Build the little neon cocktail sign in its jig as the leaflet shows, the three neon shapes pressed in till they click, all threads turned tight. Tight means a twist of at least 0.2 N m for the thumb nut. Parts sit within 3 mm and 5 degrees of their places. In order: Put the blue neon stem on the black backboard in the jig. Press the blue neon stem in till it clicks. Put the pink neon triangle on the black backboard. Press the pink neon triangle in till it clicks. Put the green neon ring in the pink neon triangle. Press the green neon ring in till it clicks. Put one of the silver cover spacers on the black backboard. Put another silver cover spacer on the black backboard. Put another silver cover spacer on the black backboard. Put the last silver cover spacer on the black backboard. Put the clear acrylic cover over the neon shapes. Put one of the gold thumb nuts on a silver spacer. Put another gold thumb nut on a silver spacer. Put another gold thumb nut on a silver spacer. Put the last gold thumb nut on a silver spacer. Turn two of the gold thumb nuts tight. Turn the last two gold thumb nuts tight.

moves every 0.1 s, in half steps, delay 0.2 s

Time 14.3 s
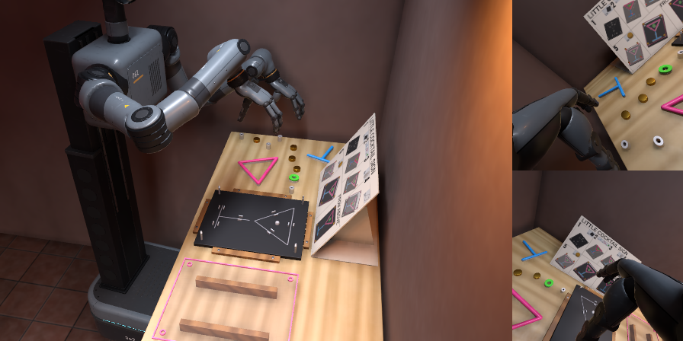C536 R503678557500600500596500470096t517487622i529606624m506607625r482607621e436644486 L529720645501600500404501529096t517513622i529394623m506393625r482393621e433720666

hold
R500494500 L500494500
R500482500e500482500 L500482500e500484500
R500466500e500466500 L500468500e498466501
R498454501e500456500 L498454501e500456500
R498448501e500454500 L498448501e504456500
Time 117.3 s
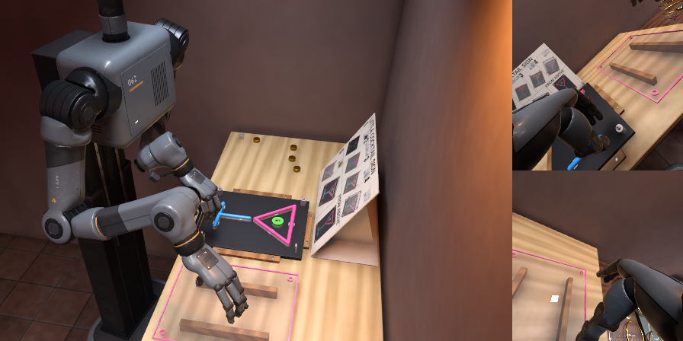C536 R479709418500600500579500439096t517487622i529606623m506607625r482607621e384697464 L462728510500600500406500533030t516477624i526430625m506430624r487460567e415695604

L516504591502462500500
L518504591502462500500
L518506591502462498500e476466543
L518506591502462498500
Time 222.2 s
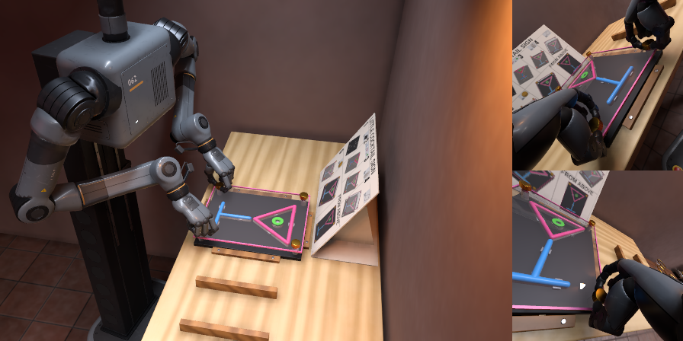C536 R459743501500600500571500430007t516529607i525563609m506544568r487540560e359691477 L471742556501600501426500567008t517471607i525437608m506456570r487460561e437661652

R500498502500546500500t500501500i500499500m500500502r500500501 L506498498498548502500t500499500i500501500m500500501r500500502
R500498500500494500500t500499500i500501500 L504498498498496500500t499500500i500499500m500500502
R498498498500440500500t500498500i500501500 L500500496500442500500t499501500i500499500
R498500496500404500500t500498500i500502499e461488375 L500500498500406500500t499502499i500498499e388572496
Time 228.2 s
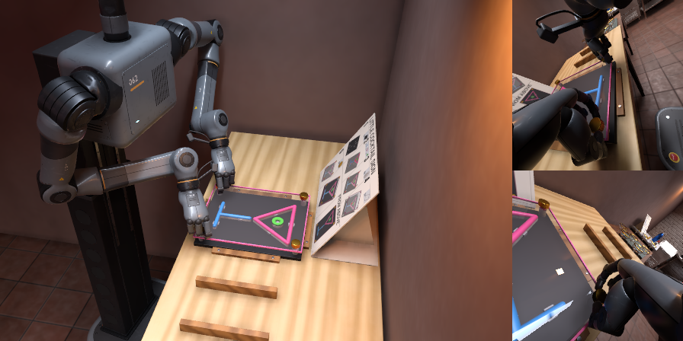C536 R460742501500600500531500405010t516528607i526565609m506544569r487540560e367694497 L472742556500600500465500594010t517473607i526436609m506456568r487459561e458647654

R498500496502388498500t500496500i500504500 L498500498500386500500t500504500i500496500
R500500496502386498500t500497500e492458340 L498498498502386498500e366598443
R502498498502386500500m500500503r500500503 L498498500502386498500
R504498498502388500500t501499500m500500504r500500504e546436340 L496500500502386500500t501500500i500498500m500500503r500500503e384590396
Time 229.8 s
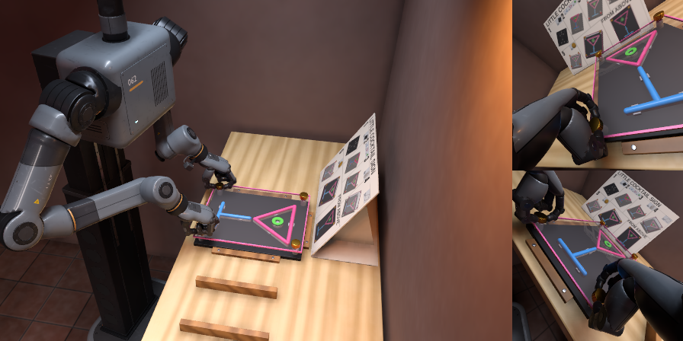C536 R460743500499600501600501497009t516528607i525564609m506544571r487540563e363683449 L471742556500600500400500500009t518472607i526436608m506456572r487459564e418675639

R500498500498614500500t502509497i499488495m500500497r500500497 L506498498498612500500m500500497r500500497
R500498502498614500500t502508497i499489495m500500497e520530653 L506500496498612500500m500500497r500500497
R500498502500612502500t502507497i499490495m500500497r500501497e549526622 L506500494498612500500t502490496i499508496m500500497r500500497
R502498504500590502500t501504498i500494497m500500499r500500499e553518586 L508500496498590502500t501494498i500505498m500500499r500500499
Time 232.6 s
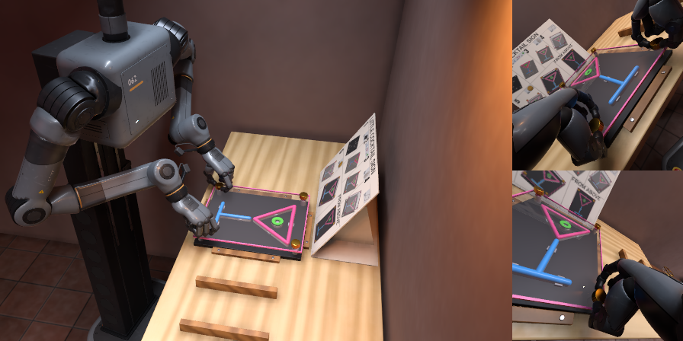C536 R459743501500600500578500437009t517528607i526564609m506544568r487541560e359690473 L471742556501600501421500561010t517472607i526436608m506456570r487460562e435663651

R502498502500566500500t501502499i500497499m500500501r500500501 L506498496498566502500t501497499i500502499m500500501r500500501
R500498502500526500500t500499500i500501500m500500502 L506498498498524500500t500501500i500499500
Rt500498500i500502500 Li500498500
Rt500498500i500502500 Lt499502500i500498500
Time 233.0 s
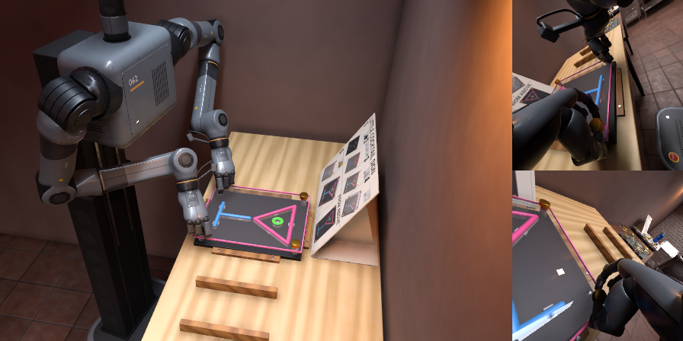C536 R459743501500600500528500404009t516528607i526564609m506544567r487541559e366694497 L472742556500600500469500595010t518473607i526436608m506456568r487460561e459647653

Rt500497500i500502500 L502500496t499503500i500497500
Rt500496500i500503500 Lt499503500
Rt500498500i500503500
Rt501499500i500502499m500500503r500499503
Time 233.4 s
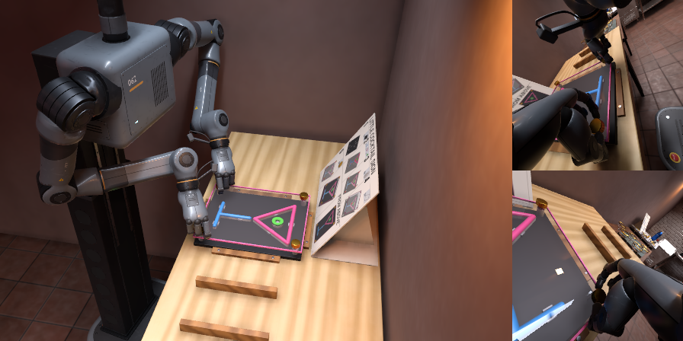C536 R459742501500600500527500404013t516525607i526567610m506544568r487541560e367694497 L472742555500600500469500595015t517476607i526433608m506456569r487460562e459647653

R500500498500476500500m500500505r500499505 L498500498500478500500t500501500
R500500498500434500500t501499500m500500505r500500505e469496415 L498500498500436502500t500501499e424546505
R498500498500404500500m500500504 L496500500500402500500t500500499
R496500496500392498500r500500502 L494498500502390498500e365588477
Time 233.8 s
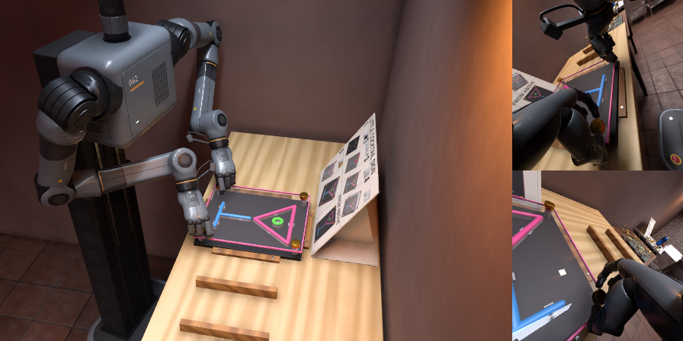C536 R460743501500600500540500408016t517524607i526569609m506544572r487540564e366694495 L473742555500600500458500591017t517477607i526432608m506456569r487460562e457648654

R496498496502388498500e484464345 L494498502502386498500
R500500498502388500500 L498500502502386500500t500499501i500499500m500500501r500500501
R504500498502388500500e532442341 L500500502502388500500m500500503r500500503e376590403
R504500498502388498500 L498500500502388500500m500500504r500500503
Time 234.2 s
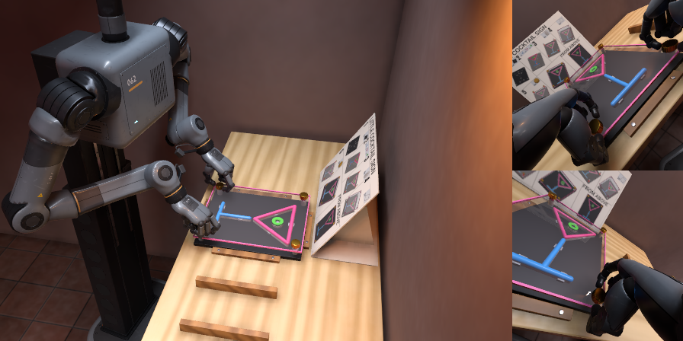C536 R459742501500600500594500465017t517523607i526570609m506544574r487540566e360690467 L471742556500600499405500532017t517477606i526432608m506456569r487460562e431665649

R502500498502390500500t500505500i499495500 L496500498504388500500t501496501i500504501m500500504r500500504e411572369
R500500500502394500500 L494500498504394500500t501495500m500500503
R500500498502410500500 L496498498502410500500i500504500
R502498496502448502500i500497500 L498500500502446500500t500497500i500499500
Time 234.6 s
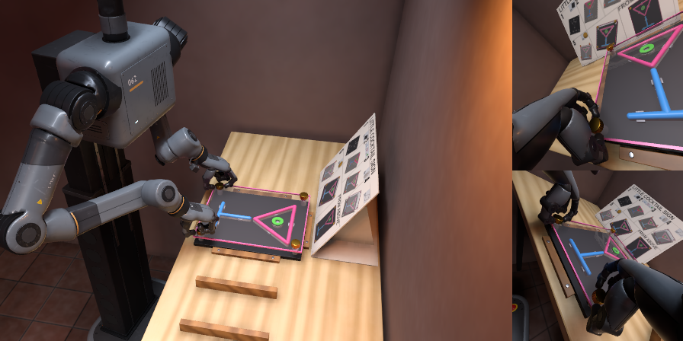C536 R460743501500600499590500544014t517525607i526567609m506544574r487540566e371676435 L471742556500600499412499453014t517475608i526433609m506456574r487460566e407682627

R500498500502494502500i500499500 L498502502502494500500
R496498504502546502500t500499500 L498500504502546500500t499500500e524486563
R496498504500586500500t501501499i500496498r500500499e401572584 L498500504500584500500t500501499i500504499m500500499r500500499
R498498502500606500500t501504498i499493497m500500497r500500497 L502500502498604500500t501497498i500507498m500500497r500500497
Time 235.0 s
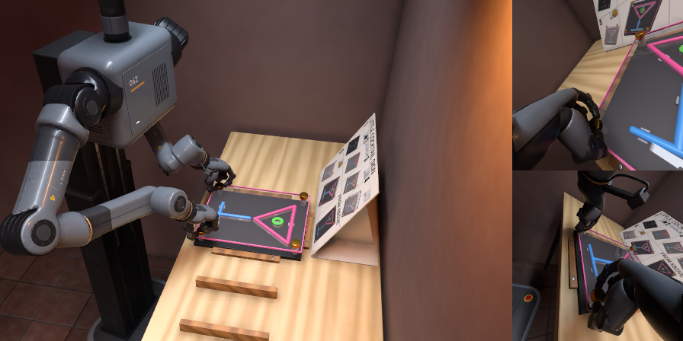C536 R461742500500600500576500565011t517527607i526566609m506544574r487540566e385666423 L471742556500600500426500433010t517472608i526433609m506456575r487460567e401687611

R502500500500612500500t501506498i499491496 L504500502498610500500t501494497i499510496
R502500498498614500500m500500497r500500497e430568659 L506500498498612500500m500500497r500500497e607418620
R500500498498614500500t501507498i499491496m500500497r500500497 L504500496498614500500t500492498m500500497r500500497
R500500500498614500500m500500497r500500497e488546661 L504500496498614500500m500500497r500500497
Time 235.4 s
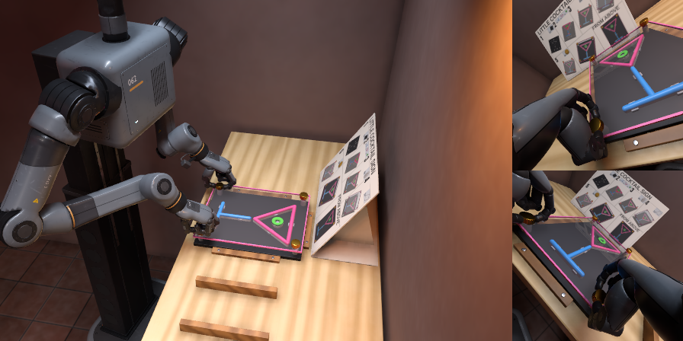C536 R460742501499600501600501495009t517528607i526564609m506544572r487540564e364682446 L471742556500600501400500502010t518472607i526436609m506456572r487460564e414677636

R500500500498614500500m500500497r500500497 L504498496498612502500m500500497r500500497
R500500500500614502500t501507498m500500497r500500497e539530633 L504500496498612502500m500500497r500500497
R500500502500604502500t501505499i500493497e556524604 L506500496498604502500t501494498i500505498m500500498r500500498
R498500502500566502500t500502499i500498499m500500501r500500501 L506500496498566500500t500498499i500502499m500500501r500500501
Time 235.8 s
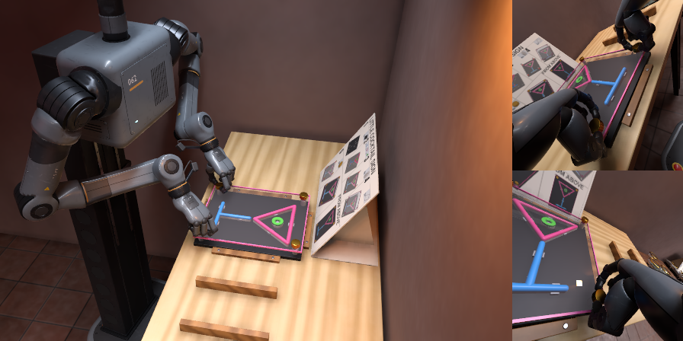C536 R459742501500600500563500422009t517529607i526564609m506544568r487540560e361692480 L471742556500600501434499576010t517472607i525437608m506456569r487460560e441658653

R498500502500520500500t500499500i500501500 L506498498498518500500t500501500i500499500
R496500498500462500500t500498500 L500500496500462500500t499501500i500498500
R496500496500416500500t500497501i500502500e466490391 L500500496500418500500t499502500i500498500e402562500
R498500496500394500500t500497500i500502500 L498498498500394500500t499503500i500497500
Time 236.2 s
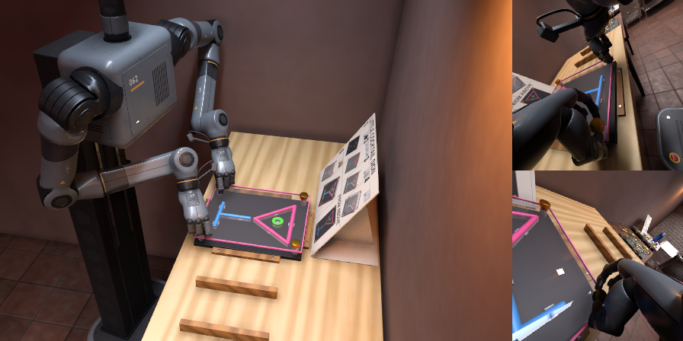C536 R460742502500600500533500405010t517528607i526565610m506544569r487540560e368695494 L472742556500600500464500593011t518473607i526436608m506456569r487460561e458647654

R500500496500388498500t500497500i500504500e480466347 L496498498500386500500t500504500i500497500e360592463
R500500496502388498500 L498500498502386500500
R502500498502386500500m500500502r500500502e522440343 L498500500502386498500t501501500i500498500m500500502r500500502
R502498500502386500500m500500503r500500503 L496500500502386498500m500500504r500500504e384586388
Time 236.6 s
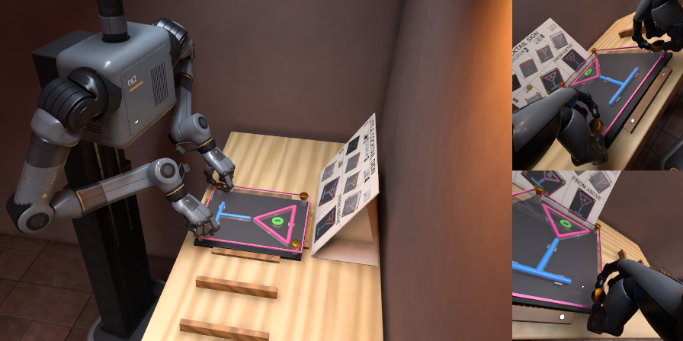C536 R459743501500600499589500455015t517524607i526568610m506544569r487540560e362691468 L471742556499600499410500543016t516477607i526433608m506456569r487460561e434662651

R502498500502388500500t500502501i500497500m500500506r500500506 L496498500502386500500t501498501i500502501m500500506r500500505
R502500500502390500500t500505500i499494499 L496498498502388500500t501495501i500504501m500500504r500500504
R502500498502394500500 L498500498502394500500t500495500e441552360
R502498496502428500500t500503500i499496500e581436433 L498500498502428500500i500500499
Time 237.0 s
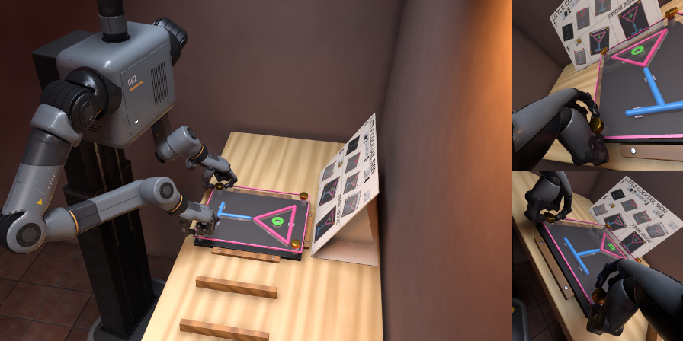C536 R460743501500600499594501535014t517525608i526568609m506544573r487540565e371677436 L471742556500600499408499462016t517477608i526432609m506456574r487460565e409680630

Ri500501500 Lt500497499i500500499
R500498502502526502500t500498500i500497499e459528528 L498500504502526500500t500498500
R498498504502572500500t501502498i500494497m500500497r500500498 L498500504500572500500t500499500
R496498504500600500500t501505497i499492496r500500497 L500500504498598500500t500500499i500503499m500500499r500500499
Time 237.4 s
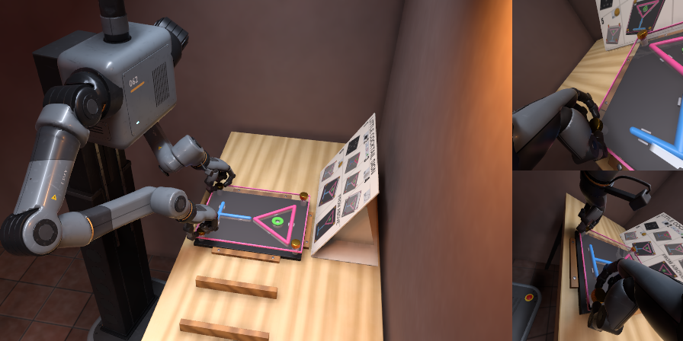C536 R461742500500600499573500568011t517528608i526566609m506544575r487540567e386665422 L471742556500600500429500430011t517472607i526433609m506456575r487460567e400687611

R500500500498610500500t501507497i499492496m500500497e399580640 L502500502498608500500t501497498i500506498m500500497r500500497e579438633
R502500498498614500500t501505498m500500497r500500497 L506500500498612500500t501494497i500508497
R502498498500614500500t501506498i499491496m500500497r500500497e450558662 L506500498498612500500m500500497r500500497e616414610
R500498500500614500500m500500497r500500497 L506498496498612500500t500492498i499507498m500500497r500500497
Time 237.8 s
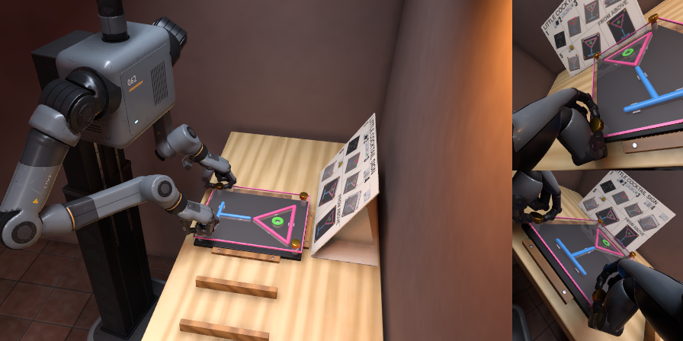C536 R460743501499600500600501503009t517528606i526564609m506544572r487540564e365681444 L471742556500600501400500494010t518472607i526435608m506456573r487460565e411678633

R500498500498614500500m500500497r500500497e504538658 L506498496498614500500m500500497r500500497
R500498500498612500500m500500497r500500497e531530639 L506498496498612502500m500500497r500500497
R500498502498608502500e547522624 L506500496498608502500m500500497r500500497
R500498502500584502500t500503499i499495498 L506500496498582500500t501496499i500503499m500500499r500500499
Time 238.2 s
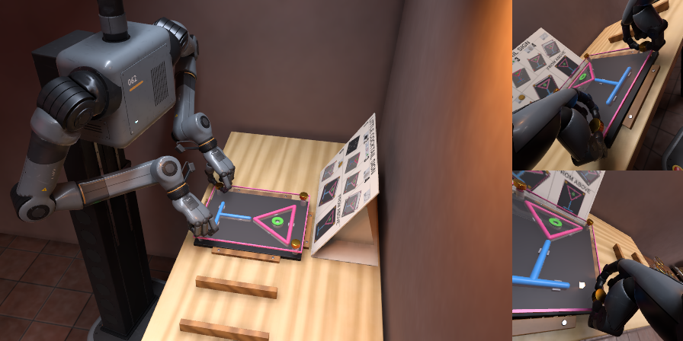C536 R459743501500600501569500428009t517529606i526565609m506544568r487540560e359691478 L471742556500600500429500570010t517473607i525436608m506456569r487460561e437660652

R500498502500542500500t500499500i500500499m500500502r500500502 L506500498498542500500t500499500i500499500m500500502r500500502
Ri500501500m500500502r500500502 Lt499501500
Rt500498500i500502500 Lt498502500i500498500
Rt500497500i500502500 Lt498503500i500498500
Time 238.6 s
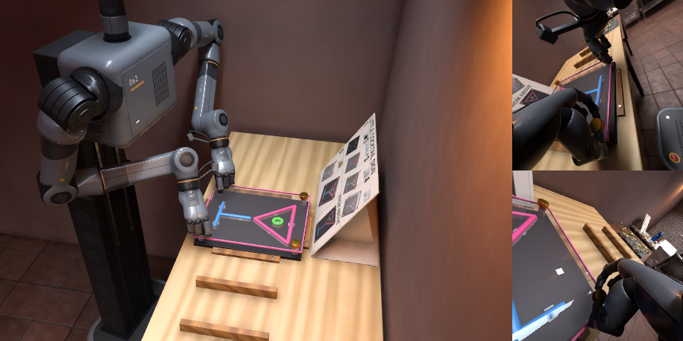C536 R459743501500600500528500404010t517528607i526565609m506544568r487540560e367694497 L472742556500600500469500595011t519473607i526436609m506456569r487460561e458647654

Rt500497500i500503500 Lt499503500i500497500
Ri500503500 Lt499503500i500497500
Rt500498501m500500502r500500502
Rm500500504r500500504 Lt500502500
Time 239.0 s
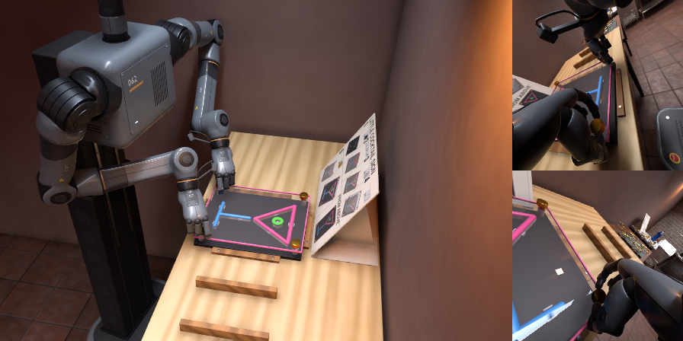C536 R459742501500600500528500404015t517525606i526569610m506544568r487540561e367694497 L472742555500600500469500595016t517477607i526433609m506456570r487459562e459647653

Rm500500505r500500505 Lt500501500
Ri500500499m500500504
Rr500500502 Lt500499500
Rr500500501
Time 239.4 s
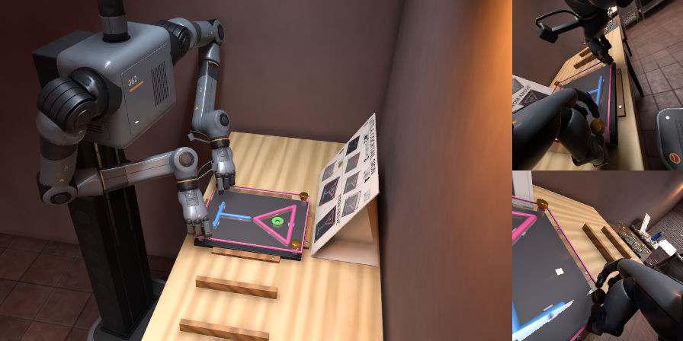C536 R459742501500600500528500404017t517524607i526570610m506544573r487540565e367694497 L472742555500600500469500595018t517478607i526432609m506456570r487459562e459647653

Rm500500501
L500500502
hold
Lt500499500
hold
R500500500500494500500 L500500500502494500500
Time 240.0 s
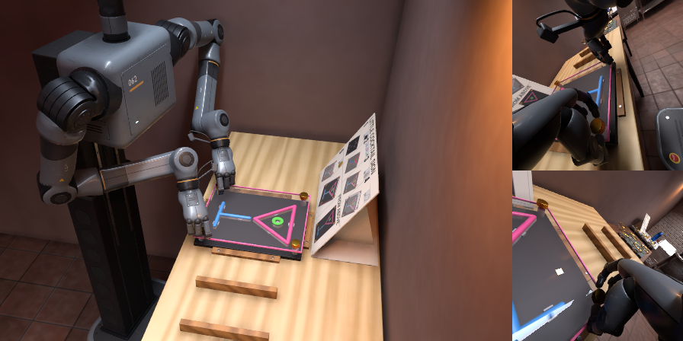C536 R459742501500600500528500404017t517523607i526570609m506544575r487540566e367694497 L472742556500600500469500595017t517477607i526432609m506456570r487459562e459647654

R498500498500462500500 L498500500502462500500
R496500496500426500500 L498500500500426500500e406554504
R494500496500410500500 L496500502500408500500
R496500496502412500500t501503500i500498500e475480379 L496500502502410498500t500498500i500502500m500500505r500500505
